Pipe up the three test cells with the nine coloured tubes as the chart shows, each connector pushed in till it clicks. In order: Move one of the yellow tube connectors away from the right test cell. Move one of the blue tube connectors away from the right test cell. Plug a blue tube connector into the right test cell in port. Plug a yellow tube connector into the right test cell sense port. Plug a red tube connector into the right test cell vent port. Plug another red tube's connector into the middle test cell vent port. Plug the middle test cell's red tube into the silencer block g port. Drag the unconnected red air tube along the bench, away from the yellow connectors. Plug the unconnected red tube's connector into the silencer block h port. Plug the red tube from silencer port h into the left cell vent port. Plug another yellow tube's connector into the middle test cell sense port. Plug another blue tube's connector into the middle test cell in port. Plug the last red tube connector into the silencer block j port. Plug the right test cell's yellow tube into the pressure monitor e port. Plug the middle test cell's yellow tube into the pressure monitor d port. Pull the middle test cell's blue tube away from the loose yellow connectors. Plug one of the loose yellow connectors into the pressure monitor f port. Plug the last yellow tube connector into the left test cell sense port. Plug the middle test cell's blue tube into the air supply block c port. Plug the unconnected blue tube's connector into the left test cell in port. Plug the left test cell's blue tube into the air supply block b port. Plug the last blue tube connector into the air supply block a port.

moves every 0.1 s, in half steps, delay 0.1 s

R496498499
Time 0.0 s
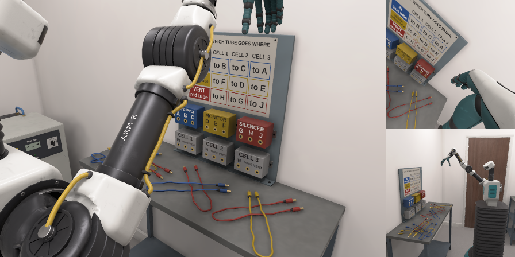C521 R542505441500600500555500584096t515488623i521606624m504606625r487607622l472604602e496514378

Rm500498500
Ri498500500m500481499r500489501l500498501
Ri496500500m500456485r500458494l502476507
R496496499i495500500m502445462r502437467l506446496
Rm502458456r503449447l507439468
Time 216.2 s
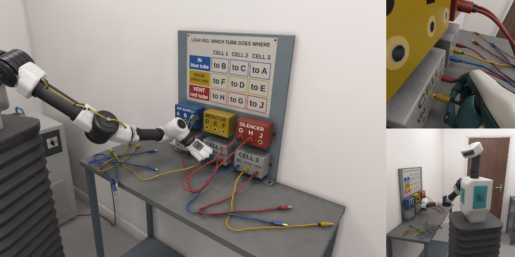C521 R523648535529588537575503434000t516537606i519556608m506545562r490543556l478542551e421591492

hold
R505476523
hold
R505482520
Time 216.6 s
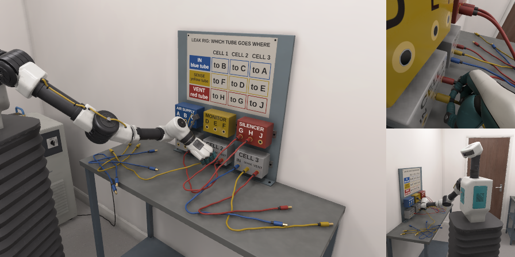C521 R523648535529589536576502435000t516537606i519557608m506545562r490543556l478542551e422591492

hold
hold
R505482522
R505484522
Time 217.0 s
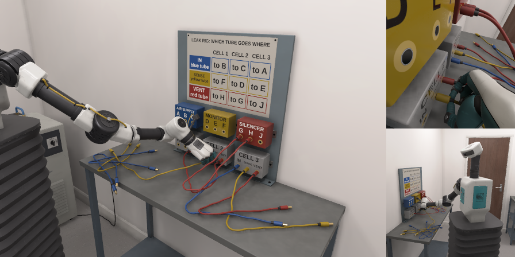C521 R523648535529589536576501435000t516537606i519557608m506545562r490543556l478542551e422591492

R503484524
R501484524
R501482524
R501480520
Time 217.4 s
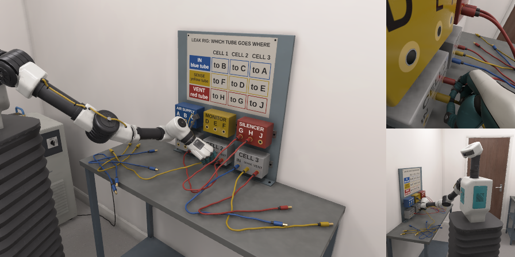C521 R523647536529589536576501435000t516537606i519557608m506545562r490543556l478542551e421591493

R505480520
R506480517
R508482517
R508486515
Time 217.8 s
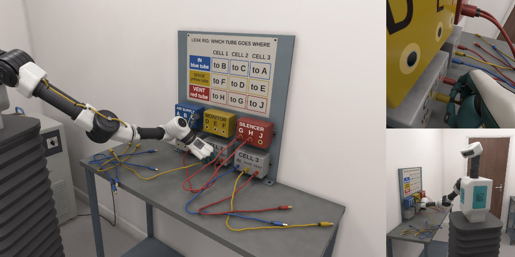C521 R524647536529589536576501435000t515537606i519557608m506545562r490543556l478542551e422591493

R506488517
R503490520
R501490522
R499488524
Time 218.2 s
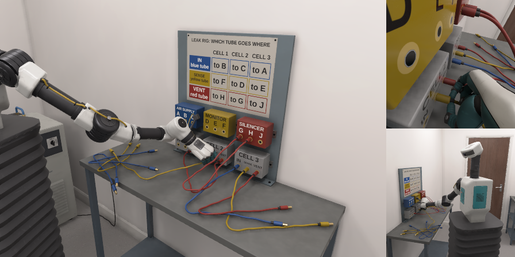C521 R524648536530589536576501435000t515537606i519557608m506545562r490543556l478542551e421591494

R501486522
R503484522
hold
hold
R501490510t503508496i501491495m500500501
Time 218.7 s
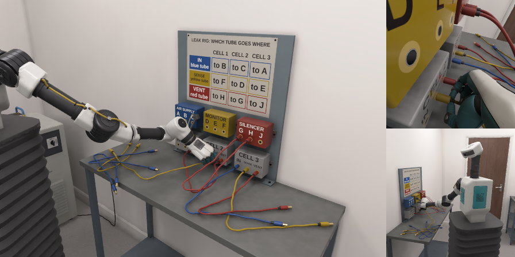C521 R524648536529589536576501435000t515537606i519557608m506545562r490543556l478542551e421591494

R498496502t502501499i500498498m500499505r500499502l501499503
R498496500t502495501i499506500m500498510r500498505l501497505
Rt501492500i499509500m500500507r500498509l500498504
Rt501491501i499509501m500500503l500499503
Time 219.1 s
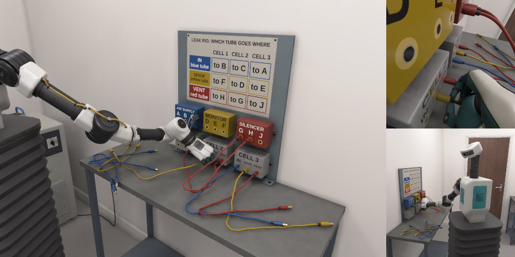C521 R524648536530588537577501436005t517533606i518562608m507544571r490540561l479539555e422591492

Rt501494500m500500502l500500502
Rt500498500m500500502r500500502
Rt500501500m500500503r500500502l500500502
Rr500500501
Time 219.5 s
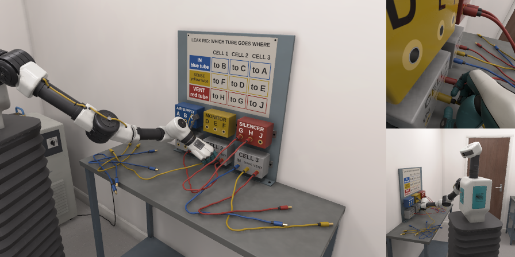C521 R524648536530588537577501436011t517528606i518565608m507544573r490540566l478539558e422591492

R495484495500502500500l501500502
R490458489
R473444492502506500500
R447448499504514499500i500499500
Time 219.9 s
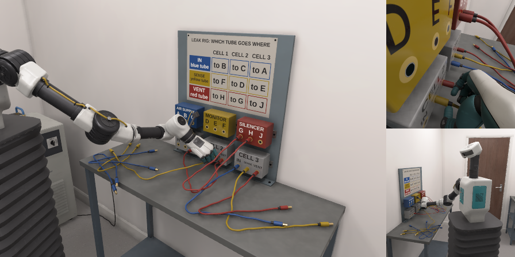C521 R522642535531588537575501434011t517529607i517567608m507544574r490540566l479539559e423589484

R423462511504520501500
R411468525503524504500
R406476535501526506500
R403482544501526508500
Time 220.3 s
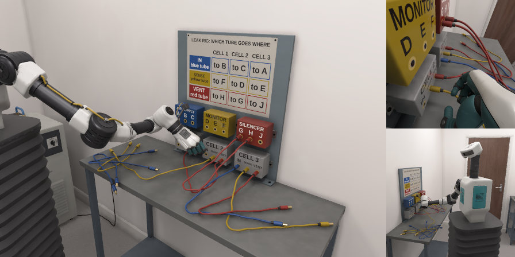C521 R506635539535588533564503423011t517529607i518566608m507544574r490540566l479539559e422590478

R402494548501526508500
R404506550501526508500
R409520555503528508500
R415532558503528508500
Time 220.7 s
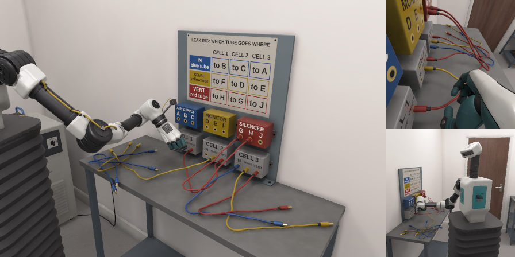C521 R487637548536589528548508413011t517529607i518566608m507544574r490540566l479539559e412600491

R423540559503524508500
R432540560501522508500
R445534556501522508500
R456528548501518508500
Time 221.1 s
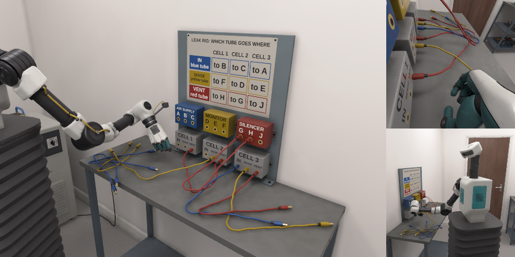C521 R474645560536591523532511406011t517529607i518566608m507544574r490540566l479539559e401605509

R470518532501512506500
R484508514500506502500
hold
R498496498
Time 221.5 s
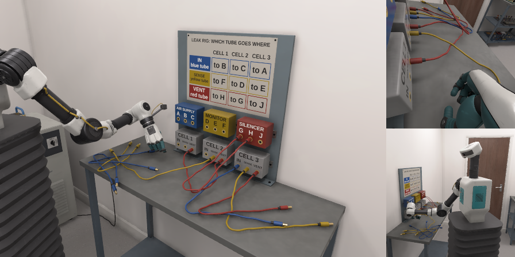C521 R470648565535591521527512404011t517529607i518566608m507544574r490540566l479539559e398605515

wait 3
R498496498
hold
R499496496
hold
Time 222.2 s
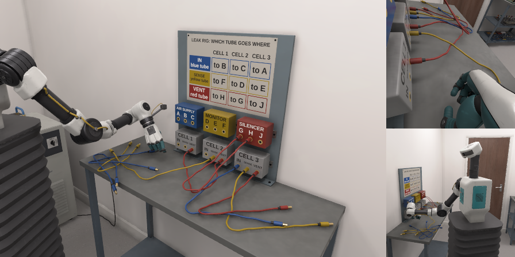C521 R470648565535591521527512404011t517529607i518566608m507544574r490540566l479539559e398605515

hold
hold
B501502496
B502508484
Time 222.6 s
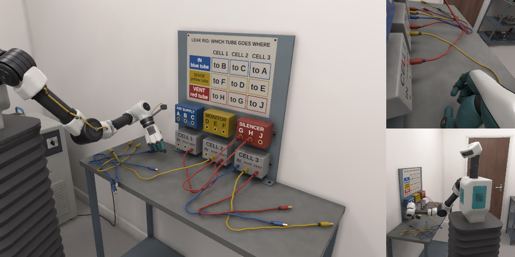C521 R470648564535591521527512404011t517529607i518566608m507544574r490540566l479539559e398605515

B505516467
R492492501 B507523451
B509528440
B510531435
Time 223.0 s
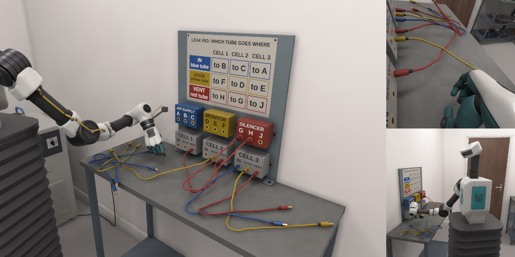C521 R470648550537591517516512402011t517529607i518566608m507544574r490540566l479539559e391605508

B511531434
B510528440
B508523450
B505516465
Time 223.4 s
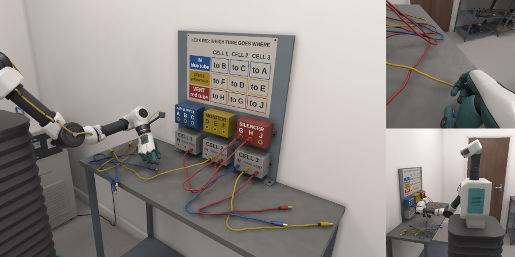C521 R466647528540591510497512401011t517529607i518566608m507544574r490540566l479539559e383605501

B502508482
hold
hold
hold
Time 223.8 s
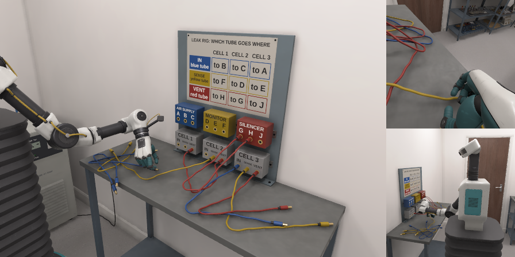C521 R466648522540591508492512401011t517529607i518566608m507544574r490540566l479539559e381605500

hold
R470490528500508498500
R445486552498516498500
R429484570498520498500
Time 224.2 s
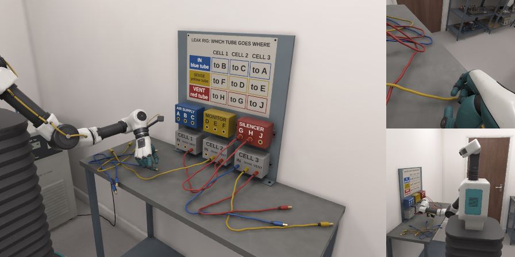C521 R462647525541591507489512401011t517529607i518566608m507544574r490540566l479539559e378605504

R427486569498522498500
R443504554498518498500
R463520535498514500500
R482516517
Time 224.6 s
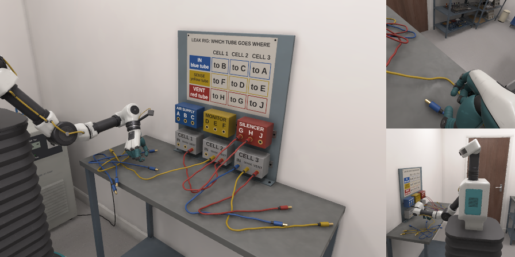C521 R450647537542591499476510403011t517529607i518566608m507544574r490540566l479539559e373605515

R493504505500502500500
hold
hold
hold
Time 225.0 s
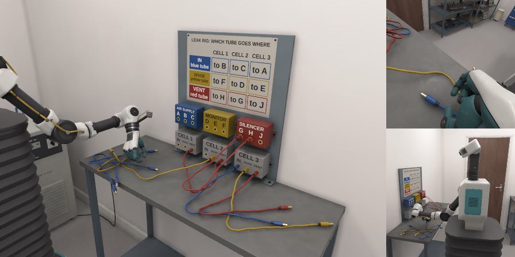C521 R449649538542591498474510404011t517529607i518566608m507544574r490540566l479539559e372605516

R516512496500498500500
R533528491502496502500
R535538491
R523538495
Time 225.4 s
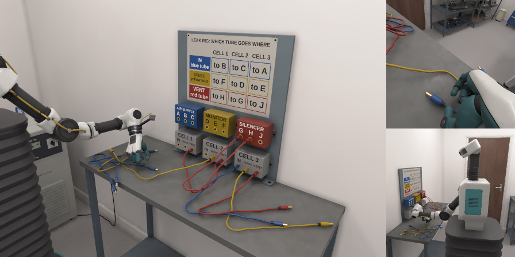C521 R454654537541591500476511404011t517529607i518566608m507544574r490540566l479539559e375603517

R510534499500498500500
R500526502
R496514503
hold
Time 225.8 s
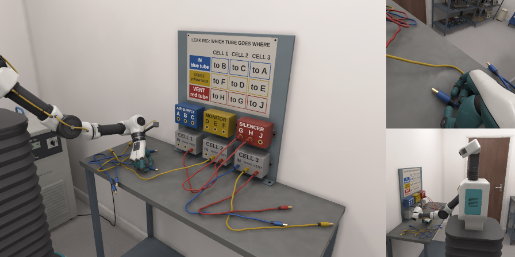C521 R456660537541591500476510403011t517529607i518565607m507544574r490540566l479539559e377601519

hold
Rt500504500i500495501
hold
Rt500504500
